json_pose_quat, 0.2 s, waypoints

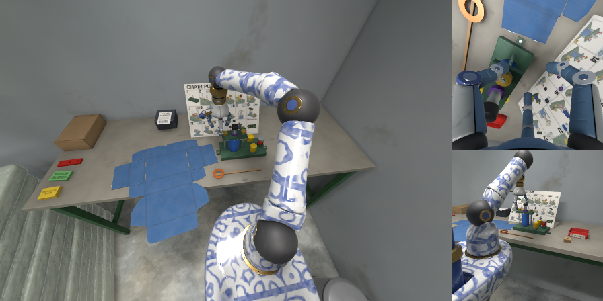R 573 72 160, 0 1 -100, 100 -5 0, 68, tips 0 -42 147, 36 21 146, -36 21 146. Base. Head -10 51. Camera 15 138 678, 61 -11 -78, -17 -99 0
{"arm": {"position": [0.573, 0.072, 0.160], "rotation": [0.002, -0.724, -0.690, -0.003], "gripper": 0.068, "thumb": [0.000, -0.042, 0.147], "index": [0.036, 0.021, 0.146], "middle": [-0.036, 0.021, 0.146]}, "base": [0.000, 0.000, 0.000], "head": [-0.171, 0.897]}

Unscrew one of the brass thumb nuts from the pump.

{"arm": {"position": [0.575, 0.057, 0.160], "rotation": [0.000, -0.723, -0.691, -0.004]}, "base": [0.000, 0.000, 0.002], "head": [-0.173, 0.894]}
